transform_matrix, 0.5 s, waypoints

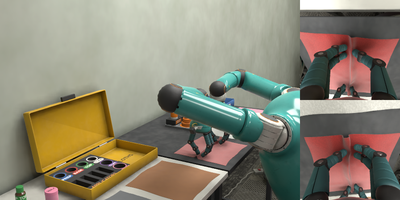R 379 -64 17, -3 0 -100, -100 4 3, 15, tips 0 -16 144, 12 17 146, -12 16 146. L 385 106 16, -5 0 -100, 100 -4 -5, 11, tips 0 14 143, 12 -15 145, -12 -14 145. Base. Camera -220 1384 597, 54 -81 -24, -84 -55 -3
right matrix: -0.036 -0.999 -0.034 0.379 -0.999 0.036 0.005 -0.064 -0.004 0.034 -0.999 0.017; gripper: 0.015; thumb: 0.000 -0.016 0.144; index: 0.012 0.017 0.146; middle: -0.012 0.016 0.146
left matrix: 0.037 0.998 -0.047 0.385 0.999 -0.037 0.003 0.106 0.002 -0.047 -0.999 0.016; gripper: 0.011; thumb: 0.000 0.014 0.143; index: 0.012 -0.015 0.145; middle: -0.012 -0.014 0.145
base: 0.000 0.000 0.000

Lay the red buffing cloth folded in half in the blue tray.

right matrix: -0.036 -0.999 -0.034 0.380 -0.999 0.036 0.005 -0.065 -0.003 0.034 -0.999 0.016; gripper: 0.000; thumb: 0.000 -0.002 0.139; index: 0.012 0.005 0.143; middle: -0.012 0.004 0.143
left gripper: 0.000; thumb: 0.000 0.000 0.138; index: 0.012 -0.003 0.141; middle: -0.012 -0.003 0.142
